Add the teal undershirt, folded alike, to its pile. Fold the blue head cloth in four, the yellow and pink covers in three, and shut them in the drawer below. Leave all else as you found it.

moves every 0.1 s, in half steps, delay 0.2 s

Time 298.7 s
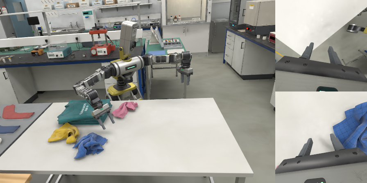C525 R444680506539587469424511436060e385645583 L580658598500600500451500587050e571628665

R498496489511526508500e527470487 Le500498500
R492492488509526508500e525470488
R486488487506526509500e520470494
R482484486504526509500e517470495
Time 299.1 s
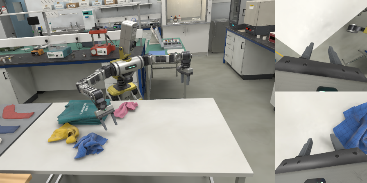C525 R446680503529591471415510448060e392639580 L580658598500600500451500587050e571628666

R480482486503526507500e518468493
R480480486503524507500e517470497
R478478488501522506500e513476498
R480478490499520506500e508480500
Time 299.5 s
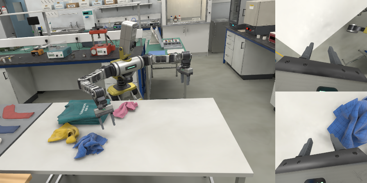C525 R443677500518594470406507466060e396632578 L580658598500600500451500587050e571628666

R480478490499518506500e508480502
R483480491499514504500e510478500
R485484493499512504500
R487486493497510504500
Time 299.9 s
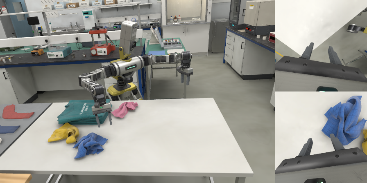C525 R437671497508594467402502482060e399626578 L580658598499600500451500587050e571628666

R491490496498508502500
R496494499
R498498500
hold
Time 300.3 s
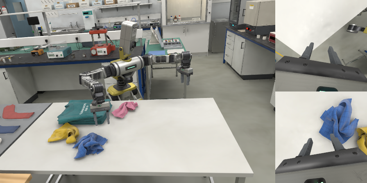C525 R435669496504594466401500489060e399625578 L580658598499600500451500587050e571628666

hold
R499514496502500500497
R498530491502502500491
R494546487
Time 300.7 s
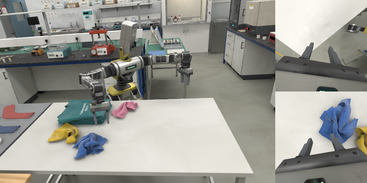C525 R435669496504594466401500489060e399625578 L580658598499600500451500587050e571628666

R493556482502502500494
R494562480
R494562480502500500495e524522490
R493556484502500500500e524520490
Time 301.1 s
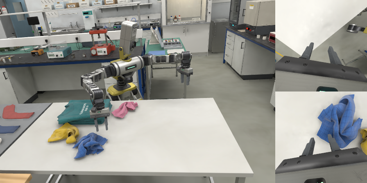C525 R434679493503595468400500490045e401628577 L580658598500600500451500587050e571628666

R494548487502502500500e524520492
R496538489
R498526491
R499514496
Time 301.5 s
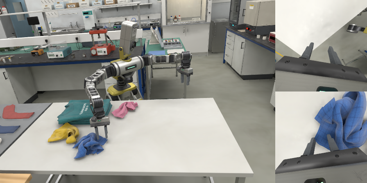C525 R432692489503595469400500491040e408634575 L580658598499600500451500587050e571628666

R498504500502500500497
R498500500502500500497
hold
hold
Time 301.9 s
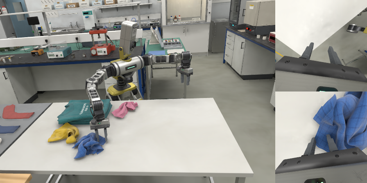C525 R432693489503595470400500491037e409635574 L580658598499600500451500587050e571628666

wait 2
R500504500
R500506500
R500508500
R500508500
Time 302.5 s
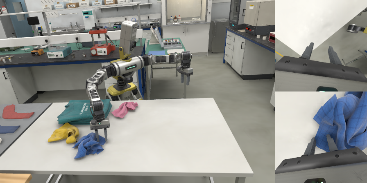C525 R432694489503595470400500491037e410636574 L580658598499600500451500587050e571628666

R500508500
R500508500
hold
R500508500500500502490
R500508500500500502490
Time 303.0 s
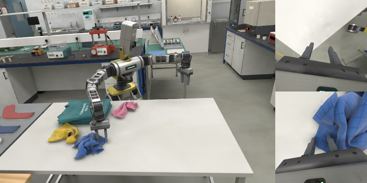C525 R432695489503595470400500491037e409636574 L580658598499600500451500587050e571628666

hold
R498508500500500500503
R498508500500500500494
R500508500502500500490
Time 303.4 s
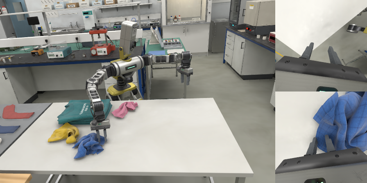C525 R432695489503595469400500491027e409636574 L580658598499600500451500587050e571628666

hold
R498508502502500500503
R498508502500500500493
R498508500500500502490
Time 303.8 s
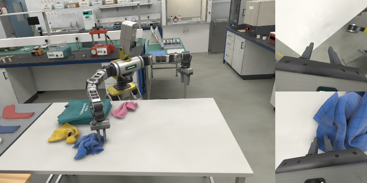C525 R432695489503595469400500491020e410636574 L580658598499600500451500587050e571628666

hold
hold
R498508500502500500495
R498510500
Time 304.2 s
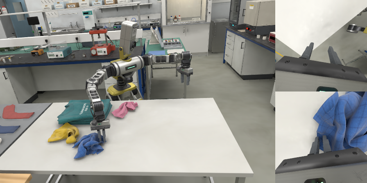C525 R432695489503595469400500491013e409636574 L580658598499600500451500587050e571628666

R498510500500500500503
hold
R500508500500500502495
hold
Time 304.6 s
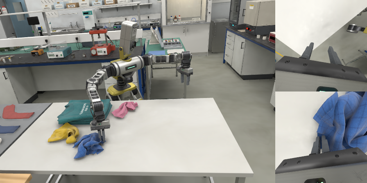C525 R432695489503595469400500491008e409636574 L580658598499600500451500587050e571628666

R498510500502500500500
hold
hold
hold
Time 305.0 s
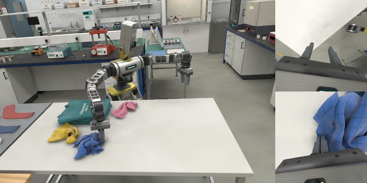C525 R432695489503595469400500491003e409636574 L580658598499600500451500587050e571628666

hold
R498508502
hold
hold
R500496502
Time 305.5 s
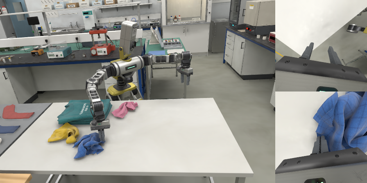C525 R432695489503595469400500491003e409636574 L580658598499600500451500587050e571628666

R501480504
R505458507
R508444510
R510440510
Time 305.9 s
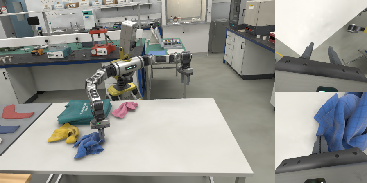C525 R433691490503595470400500491003e408634575 L580658598499600500451500587050e571628666

R512440512500498502500
R514442513498498502500
R516442513496498499500
R517444516496496499500
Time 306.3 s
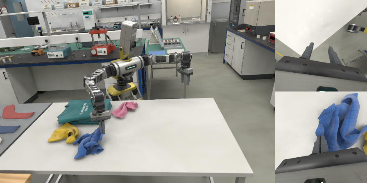C525 R435679492502595469401499490003e406630575 L580658598499600500451500587050e571628666

R519444518e492470509
R521444518498496500500
R525444519498496500500
R525448519496496499500
